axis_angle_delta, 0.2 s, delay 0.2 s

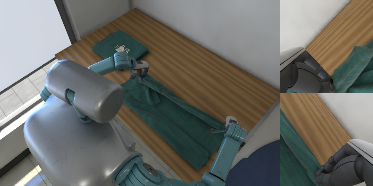R 587 -284 868, 4 2 -100, 93 36 4, 0, tips 17 40 125, 22 48 125, 5 49 126. L 509 218 946, 4 -1 -100, -99 10 -5, 0, tips 13 -38 125, 17 -50 125, 3 -49 126. Base. Camera -30 -389 1888, 38 46 -80, 72 -69 -6

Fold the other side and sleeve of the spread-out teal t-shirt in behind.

right position: -0.8 0.0 -1.3; rotation: 0.03 -0.13 0.99 8.2; thumb: 0.1 1.9 -0.7; index: -0.2 -0.9 -0.4; middle: 0.0 -0.8 -0.4
left position: -3.0 0.0 -3.9; rotation: 0.01 -0.29 -0.96 2.3; thumb: 0.4 -2.0 -0.7; index: 0.2 1.4 -0.5; middle: 0.1 0.6 -0.3
base: 0.0 0.0 0.0
